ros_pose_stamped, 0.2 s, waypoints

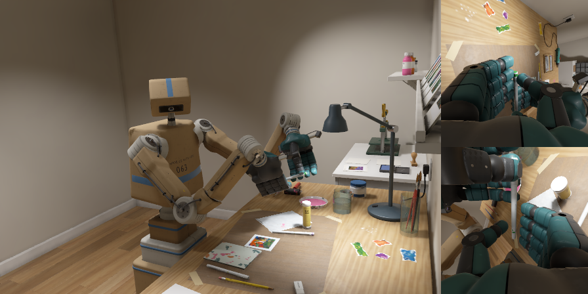R 595 -65 180, 8 74 -67, 37 -64 -67, 26, tips 0 -28 180, 43 24 183, 14 24 183, -14 24 183, -43 24 183. L 688 -24 217, 37 -65 -66, -9 -73 67, 4, tips 0 18 179, 43 -12 183, 14 -12 183, -14 -12 183, -43 -12 183. Camera 1073 -1379 622, -47 86 -20, 88 47 -6
right_pose: {position: {x: 0.5953, y: -0.0652, z: 0.1798}, orientation: {x: -0.900, y: -0.158, z: -0.112, w: 0.392}}
right_gripper: {position: 0.0260}
right_thumb: {thumb_x: 0.0000, thumb_y: -0.0281, thumb_z: 0.1803}
right_index: {index_x: 0.0427, index_y: 0.0236, index_z: 0.1834}
right_middle: {middle_x: 0.0142, middle_y: 0.0236, middle_z: 0.1834}
right_ring: {ring_x: -0.0142, ring_y: 0.0236, ring_z: 0.1834}
right_little: {little_x: -0.0427, little_y: 0.0236, little_z: 0.1834}
left_pose: {position: {x: 0.6875, y: -0.0244, z: 0.2165}, orientation: {x: 0.911, y: 0.030, z: 0.194, w: 0.363}}
left_gripper: {position: 0.0042}
left_thumb: {thumb_x: 0.0000, thumb_y: 0.0178, thumb_z: 0.1795}
left_index: {index_x: 0.0427, index_y: -0.0121, index_z: 0.1834}
left_middle: {middle_x: 0.0142, middle_y: -0.0122, middle_z: 0.1835}
left_ring: {ring_x: -0.0142, ring_y: -0.0122, ring_z: 0.1834}
left_little: {little_x: -0.0427, little_y: -0.0121, little_z: 0.1834}

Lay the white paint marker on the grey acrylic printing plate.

right_pose: {position: {x: 0.5958, y: -0.0666, z: 0.1810}, orientation: {x: -0.900, y: -0.158, z: -0.112, w: 0.392}}
right_gripper: {position: 0.0172}
right_thumb: {thumb_x: 0.0000, thumb_y: -0.0231, thumb_z: 0.1803}
right_index: {index_x: 0.0427, index_y: 0.0186, index_z: 0.1834}
right_middle: {middle_x: 0.0142, middle_y: 0.0186, middle_z: 0.1834}
right_ring: {ring_x: -0.0142, ring_y: 0.0186, ring_z: 0.1834}
right_little: {little_x: -0.0427, little_y: 0.0186, little_z: 0.1834}
left_pose: {position: {x: 0.6875, y: -0.0243, z: 0.2166}, orientation: {x: 0.911, y: 0.030, z: 0.194, w: 0.363}}
left_gripper: {position: 0.0000}
left_thumb: {thumb_x: 0.0000, thumb_y: -0.0072, thumb_z: 0.1674}
left_index: {index_x: 0.0427, index_y: 0.0000, index_z: 0.1782}
left_middle: {middle_x: 0.0142, middle_y: 0.0002, middle_z: 0.1779}
left_ring: {ring_x: -0.0142, ring_y: 0.0008, ring_z: 0.1785}
left_little: {little_x: -0.0427, little_y: -0.0005, little_z: 0.1787}
